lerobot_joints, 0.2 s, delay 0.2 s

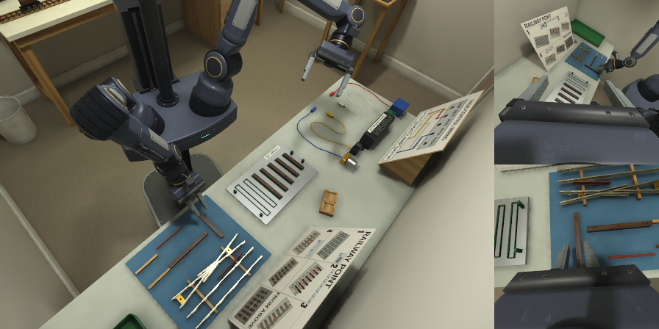R joints -7 52 4 134 22 -45 146, 424 -86 73, 60 17 -78, 26 -97 0, 27. L joints 24 3 -27 94 44 90 78, 378 377 407, 47 -71 -52, -74 -64 20, 110. Torso joints 576. Base. Camera 842 -231 1015, -44 34 -83, 52 85 7
{"right_j1.pos": -7.2, "right_j2.pos": 51.9, "right_j3.pos": 4.3, "right_j4.pos": 134.2, "right_j5.pos": 21.7, "right_j6.pos": -44.7, "right_j7.pos": 146.2, "right_grip.pos": 24, "left_j1.pos": 23.9, "left_j2.pos": 3.0, "left_j3.pos": -26.7, "left_j4.pos": 94.2, "left_j5.pos": 43.7, "left_j6.pos": 89.8, "left_j7.pos": 77.7, "left_grip.pos": 100, "t1.pos": 575.7, "forward.pos": 0.0, "left.pos": 0.0, "turn_left.pos": 0.0}

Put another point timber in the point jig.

{"right_j1.pos": -6.7, "right_j2.pos": 52.0, "right_j3.pos": 4.2, "right_j4.pos": 134.3, "right_j5.pos": 21.2, "right_j6.pos": -44.9, "right_j7.pos": 146.2, "right_grip.pos": 24, "left_j1.pos": 23.9, "left_j2.pos": 3.0, "left_j3.pos": -26.7, "left_j4.pos": 94.2, "left_j5.pos": 43.7, "left_j6.pos": 89.8, "left_j7.pos": 77.7, "left_grip.pos": 100, "t1.pos": 575.7, "forward.pos": -0.2, "left.pos": 0.1, "turn_left.pos": 0.0}
